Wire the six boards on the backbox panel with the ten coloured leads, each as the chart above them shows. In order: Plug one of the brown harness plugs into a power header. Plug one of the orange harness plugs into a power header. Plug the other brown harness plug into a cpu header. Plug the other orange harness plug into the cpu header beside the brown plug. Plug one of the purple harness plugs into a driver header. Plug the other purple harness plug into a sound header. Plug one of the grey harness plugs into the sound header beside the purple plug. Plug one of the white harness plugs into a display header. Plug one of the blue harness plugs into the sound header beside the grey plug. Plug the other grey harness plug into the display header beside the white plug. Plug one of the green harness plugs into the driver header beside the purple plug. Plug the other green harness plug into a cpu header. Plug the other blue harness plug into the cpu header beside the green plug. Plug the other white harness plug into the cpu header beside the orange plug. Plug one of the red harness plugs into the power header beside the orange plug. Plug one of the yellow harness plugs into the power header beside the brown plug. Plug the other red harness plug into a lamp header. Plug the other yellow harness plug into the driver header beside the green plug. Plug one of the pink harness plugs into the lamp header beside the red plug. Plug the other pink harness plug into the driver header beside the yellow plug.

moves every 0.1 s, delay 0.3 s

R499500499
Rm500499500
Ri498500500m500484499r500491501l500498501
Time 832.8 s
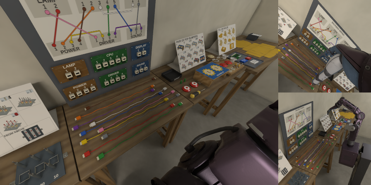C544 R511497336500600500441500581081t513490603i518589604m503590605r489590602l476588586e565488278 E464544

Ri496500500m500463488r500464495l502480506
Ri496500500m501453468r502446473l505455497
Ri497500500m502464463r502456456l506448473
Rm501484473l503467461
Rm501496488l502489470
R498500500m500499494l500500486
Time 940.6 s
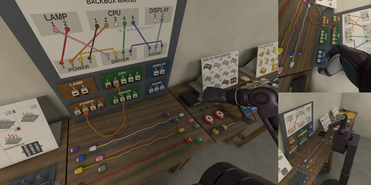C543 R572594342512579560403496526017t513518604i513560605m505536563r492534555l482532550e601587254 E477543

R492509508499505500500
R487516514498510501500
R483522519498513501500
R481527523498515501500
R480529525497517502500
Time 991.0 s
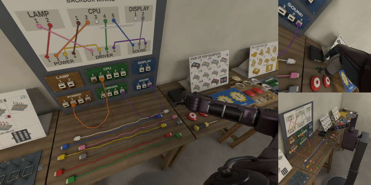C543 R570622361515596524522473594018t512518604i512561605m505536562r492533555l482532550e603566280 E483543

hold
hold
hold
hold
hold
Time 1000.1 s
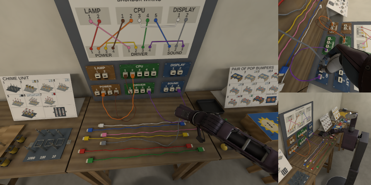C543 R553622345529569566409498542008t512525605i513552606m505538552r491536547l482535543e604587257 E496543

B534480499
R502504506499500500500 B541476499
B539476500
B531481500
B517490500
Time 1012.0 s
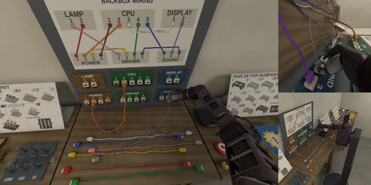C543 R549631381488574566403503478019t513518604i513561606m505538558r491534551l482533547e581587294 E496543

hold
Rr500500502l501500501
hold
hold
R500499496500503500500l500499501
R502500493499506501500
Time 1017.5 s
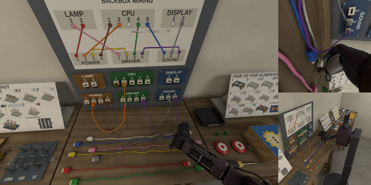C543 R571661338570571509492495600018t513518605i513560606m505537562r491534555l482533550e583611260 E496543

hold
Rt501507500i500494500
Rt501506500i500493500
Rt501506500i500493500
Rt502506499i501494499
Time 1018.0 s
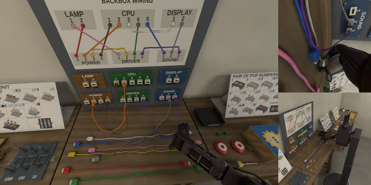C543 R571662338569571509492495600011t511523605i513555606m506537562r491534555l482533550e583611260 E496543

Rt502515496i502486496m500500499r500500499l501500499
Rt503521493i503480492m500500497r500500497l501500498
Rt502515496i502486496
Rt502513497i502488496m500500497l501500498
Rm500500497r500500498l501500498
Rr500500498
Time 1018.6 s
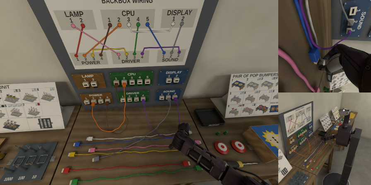C543 R571662338569571509492495600007t511525605i513552606m506537559r491534553l482533548e583611260 E496543

Rm500500497r500500498l500500498
hold
Rt502508498i501492498m499500500l500501500
Rt502500499i501501499m500501503r500500502l500500501
Rt502494499i500507499m500501504r500499503l500501503
Rt502494499i500507499r500500505l500500503
Rt502493499i500507499m500500502r500501503
Ri500503500r500500501
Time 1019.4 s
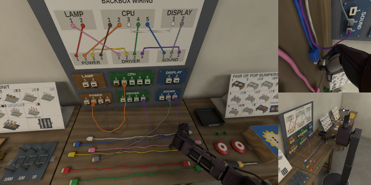C543 R571662338569571509492495600010t511524605i513555606m505538558r492533552l482533547e583611260 E496543

Rt502496500m500500501r500500501l500500501
R499499499t502497501m500499502
R499494499i500499500
R500488500
R503482500500500503500t500501500e512489501
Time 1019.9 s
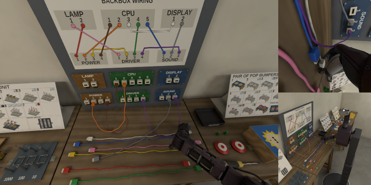C543 R571662338569571509492495600019t512518604i513561605m505538561r492533556l482533550e583611260 E496543

R505479500499500508500t499502500
R509478499499500513500t499503500
R512478499499500516500
R511481499499500515500
R507486499499500512500
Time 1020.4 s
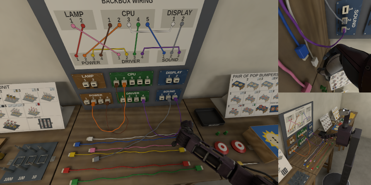C543 R573653338561579509493495600018t513518604i513560605m506537562r492534556l482533550e590605259 E496543

R503492500
hold
R499500500500500500500
hold
hold
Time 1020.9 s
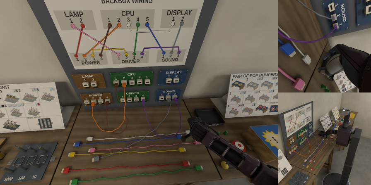C543 R576647338547588508493495600017t513519605i513560605m506537562r492534556l482533550e597598257 E496543

hold
hold
R499500499
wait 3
R497504500500500497500
R494509500500499493500
R490514500501499488500
R487517501501499485500
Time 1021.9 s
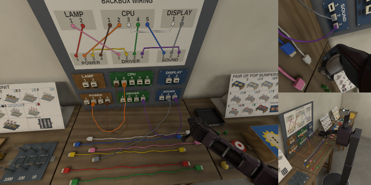C543 R576648338548587508493495600017t513519605i513560605m506537562r492534556l482533550e596599257 E496543

R486518501501498485500
R488518500501498487500
R493516500501499492500
R497514500
R498511500500500499500
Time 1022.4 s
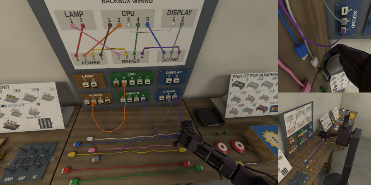C543 R571658338568572511489495599017t513519605i513560605m506537562r492534556l482533550e586609260 E496543

R499508499
hold
R499501500
Rt500505500i499496500
hold
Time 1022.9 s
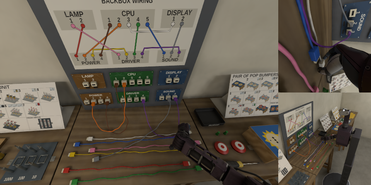C543 R571662338569571511489495599017t512519604i513560605m506537562r492534556l482533550e583611260 E496543

Rt501505500i500496500
Rt501505500i500495500
Ri500495500
Rt501505500i500495500
Rt501505499i501495499
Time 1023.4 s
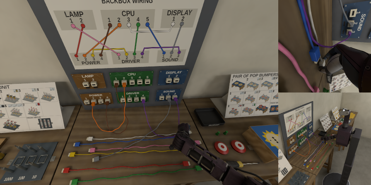C543 R570662338569571511489495599010t512524605i513556605m506537562r492534556l482533550e583611260 E496543

Rt502513496i502488496m500500498r500500498l500500499
Rt503518494i503482494m500500497l501500498
Rt502512497i502488497r500500497
Rt501510498i501491498m500500497l501500498
Rr500500498l500500498
Ri501490497m500500497r500500498l500500498
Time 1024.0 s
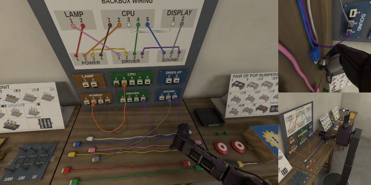C543 R570662338569571511489495599007t512526605i513553606m506537559r492533553l483533548e583611260 E496543

Rt502511497r500500498l500500498
hold
R499499499t502513496i502488496m500500498r500500498l500500498
R499496499t502514496i502487496m500500498r500500498
R499491500500499500500i502486496m500500498l500501498
R498484500500496500500m500501498r500501498
R497477499500493500500e515486500
R495473498500489500500e520480499
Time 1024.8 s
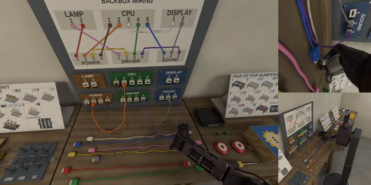C543 R570661338569571511489495599007t512526605i513553606m506537555r492533549l482533544e584610260 E496543

R494471498500486500500
R493470498499483500500t502514496r499501499l500501500
R493470498499482501500t502516495i503485495
R492471501499482501500
R491473504500482501500t502518494i503482494r500501500
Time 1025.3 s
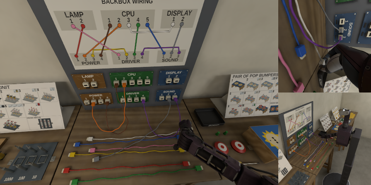C543 R568648338566571524471495595007t512526605i513553606m506538553r492534548l482534543e594601259 E496543

R490474509500482500500t502516495i502484495
R489476512499482500500t502514496i501486496
R488478514499481501500r500501499
R488478516500481501500t502516495i502485494
R488478517500482501500t502518494i503482493
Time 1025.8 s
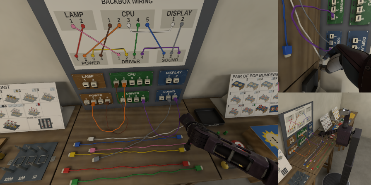C543 R563633341554572543441496580007t512526605i513553606m506538553r491535547l482535543e603587260 E496543

R488478516499482501500t502516495i503485495
R488479516499482501500t502518494i503483494
R488478516499481501500t502516495i503485495
R488478516499482501500t502518494i502482494
R489478516500482500500t503521493i503480493
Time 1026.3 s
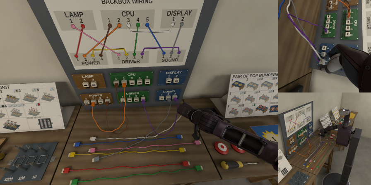C543 R557622350536573558417496556007t512526605i513553606m506538553r491536547l482535543e605577265 E496543

R488478516500481500500t503523491i504478491
R488478516499481501500t503525490i504475489
R488478517499482501500t503527489i505473488
R487478517499482501500
R488479517500482501500
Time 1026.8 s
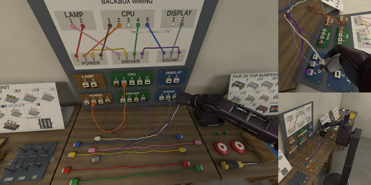C543 R550610359514574566403496525007t513526605i512553606m506538553r491536547l482535543e604571273 E496543

R489482517500484501500t504527488
R491488518500488500500
R492494519500492500500t503524491i503477490
R495500519t503521492i502479491
R497503518t502513496i501486495l500500499
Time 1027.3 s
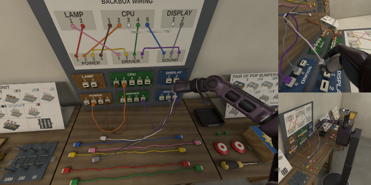C543 R544600369492575566400494494006t512527605i514553606m506538553r491536547l482535543e597572285 E496543

R498503513
R498501508
hold
hold
hold
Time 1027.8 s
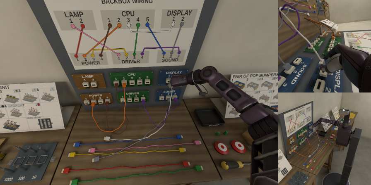C543 R543600378489575565401494489007t513526605i513553606m506538553r491536546l481535542e590574292 E496543

R499500499
R499500499
hold
hold
hold
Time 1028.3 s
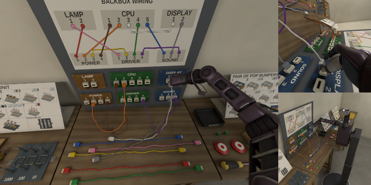C543 R543601379489575565401494489007t513526605i513553606m506538553r491536546l481535542e590574292 E496543

hold
R499498498
hold
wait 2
R498499502499498498500
R498499505498496496500
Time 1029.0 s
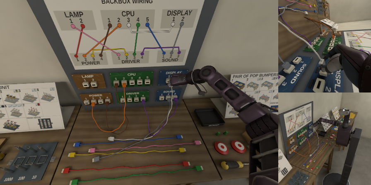C543 R543600378489575565401495489007t513526605i513553606m506538553r491536546l481535542e590573292 E496543

R498498505499497497500
R498499503
R499499502
R499499502
R499499501502500500500
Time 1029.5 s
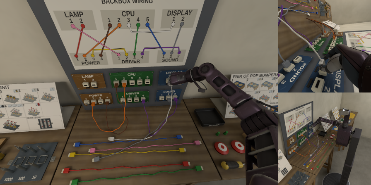C543 R542600380489576564401498486007t513526605i513553606m506538553r491536546l481535542e587573295 E496543

R499499502
R499499503499500499500t500517494i503483494l500500501
R498498503497500498500t500519493i503481493
R498499503t501521492i504479492
R498501502501500499500t501524491i505476490
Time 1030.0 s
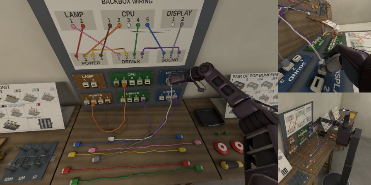C543 R542600382489576564401498485007t514526605i513553606m506538553r491536546l481535542e586573296 E496543

Rt501526489i504474488
R498500502501500500500t501527489i503473488
hold
hold
R499502503504500501500t501531486i506470485
